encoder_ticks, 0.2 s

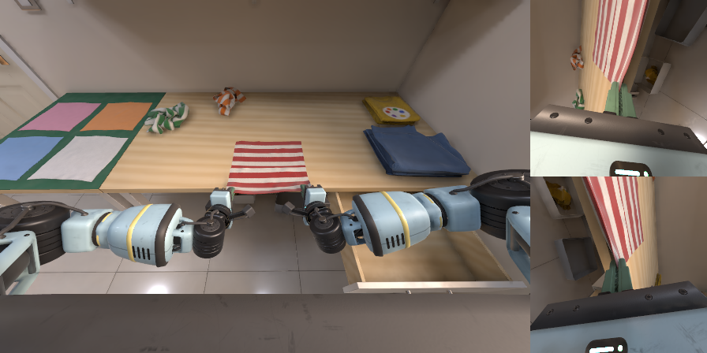R joints 100 35 -118 118 -8 -79 24, 530 -132 808, 89 7 -44, 44 0 90, 2. L joints 87 36 -103 118 -12 -80 12, 519 114 808, 89 -7 -45, -45 0 -89, 3. Torso joints 406. Base. Head 0 52. Camera 189 0 1305, 62 0 -78, 0 -100 0
3191,2442,700,3388,1953,1153,2327,2,3036,2457,876,3395,1917,1139,2186,3,406,0,0,2048,2048,2634

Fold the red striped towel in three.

3224,2459,717,3431,2044,1161,2295,0,3060,2469,900,3433,2012,1131,2152,0,407,0,0,2048,2048,2634
